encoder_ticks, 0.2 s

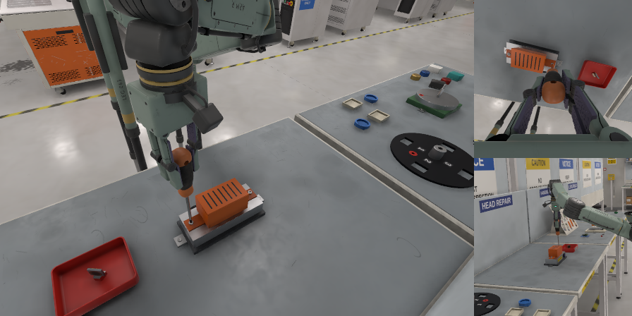R joints -27 113 76 83 68 106 -75, 721 -171 218, 0 0 -100, 21 -98 0, 31. Torso joints 605. Base. Camera 1000 -266 499, -60 44 -67, 56 83 4
1743,3334,2908,2995,2823,3254,1197,31,605,0,0,2048

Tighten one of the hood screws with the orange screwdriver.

1751,3299,2875,3001,2853,3279,1545,0,605,0,0,2048
